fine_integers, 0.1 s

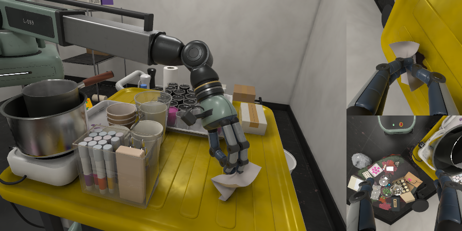R 561 73 241, 0 0 -100, 0 100 0, 126, tips 0 -75 146, 12 74 147, -12 74 147. L 761 543 50, 67 -2 -74, -74 -2 -67, 0, tips 0 11 143, 12 11 140, -12 1 146. Camera 998 258 338, -77 45 -45, 49 87 4
56127,7313,24055,11,-31414,23,12610,0,-7487,14559,1151,7361,14675,-1152,7361,14675,76054,54274,4966,-18141,17912,-7121,0,0,1131,14263,1151,1058,13982,-1152,135,14592

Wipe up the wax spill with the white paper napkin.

56134,7325,24052,11,-31416,22,12610,0,-7487,14559,1152,7361,14675,-1151,7361,14675,76497,54372,4342,-18136,17915,-7116,0,0,-775,13232,1152,1614,13530,-1152,2039,13393
